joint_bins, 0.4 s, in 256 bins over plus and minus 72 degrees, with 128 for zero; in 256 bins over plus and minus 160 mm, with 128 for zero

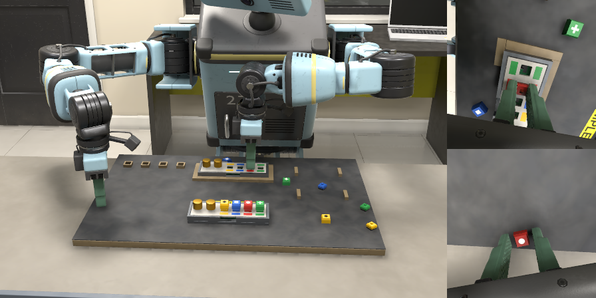R joints 131 55 -101 91 -84 88 -71, 552 -354 32, 0 0 -100, 96 28 0, 30. L joints 131 11 -93 107 98 -86 5, 403 -22 50, 0 -1 -100, 100 -1 0, 14. Torso joints 347. Base. Camera 1578 -5 644, -90 -6 -43, -6 100 -1

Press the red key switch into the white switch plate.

128 128 128 127 128 128 128 70 125 128 126 128 125 130 128 19 128 128 128 128
